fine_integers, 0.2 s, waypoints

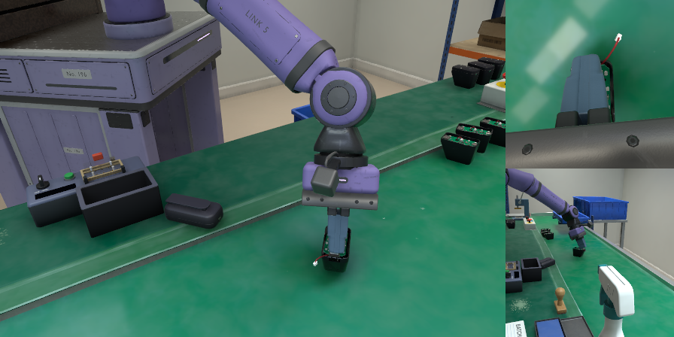R 857 -687 52, 4 -42 -91, -100 -9 0, 0. Camera 878 -1100 413, -26 82 -51, 96 28 -5
85666,-68663,5204,20788,-18992,4634,0

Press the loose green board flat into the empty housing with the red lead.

85616,-68693,4929,20785,-18993,4623,0
